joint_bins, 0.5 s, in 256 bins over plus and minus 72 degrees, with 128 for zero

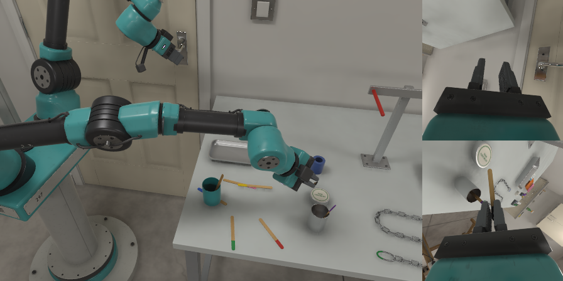R joints -16 76 28 -9 38 47, 961 -6 166, 63 34 -70, 31 72 63, 9. L joints -8 4 123 104 -52 -75, 459 311 297, 48 48 -74, -77 64 -9, 30. Camera 885 -642 807, -22 72 -65, 96 30 0

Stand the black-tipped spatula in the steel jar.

128 127 131 105 125 78 0 128 128 128 128 128 128 81
